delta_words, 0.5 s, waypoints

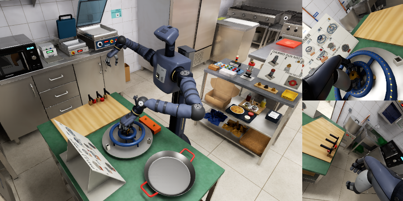R -319 721 1520, 0 100 0, -86 0 -50, 36, tips 15 22 124, 21 72 125, 4 73 126, -13 73 122, -28 75 110. L -138 860 874, 1 100 0, 94 -1 34, 22, tips 18 -29 124, 23 -65 124, 6 -67 124, -10 -40 63, -21 -39 56. Base. Camera 1819, 1 59 81, 100 -2 0

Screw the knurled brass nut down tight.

R left 1 tipaway 0 close 1t500500500i500499500m500500500l500500500 L left 1 up 1 near 2 cw 48 close 16t499475491i499511497m500512496r500500496l500499496 B500500500
